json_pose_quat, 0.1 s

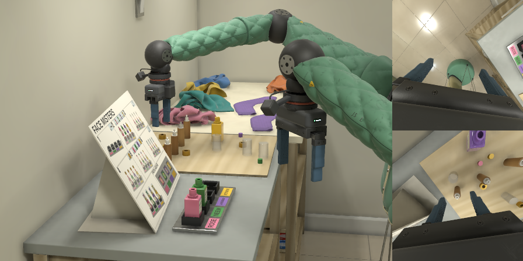R 839 -170 144, -1 0 -100, -29 -96 0, 58. L 395 517 236, 0 0 -100, 57 -82 0, 110. Camera 371 1767 642, 18 -95 -26, -98 -18 -1
{"right": {"position": [0.839, -0.170, 0.144], "rotation": [0.001, 0.989, -0.148, -0.003], "gripper": 0.058}, "left": {"position": [0.395, 0.517, 0.236], "rotation": [0.000, 0.955, 0.297, 0.000], "gripper": 0.110}}

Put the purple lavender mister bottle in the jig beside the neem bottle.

{"right": {"position": [0.874, -0.213, 0.145], "rotation": [0.002, 0.986, -0.166, 0.002]}}
